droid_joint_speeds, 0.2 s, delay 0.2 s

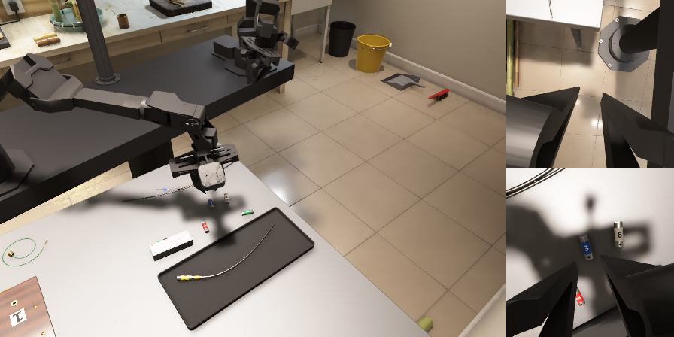R joints 39 51 46 1 79 64, 510 -101 61, 4 6 -100, 43 90 7, 22. L joints 38 7 97 12 71 109, 356 191 176, -5 -20 -98, -96 26 0, 21. Camera 1002 -445 659, -53 52 -67, 70 72 1

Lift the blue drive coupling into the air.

[0.00, 0.00, 0.01, 0.00, -0.01, 0.00, 0.67, 0.00, 0.00, 0.00, 0.00, 0.00, 0.00, 0.68]
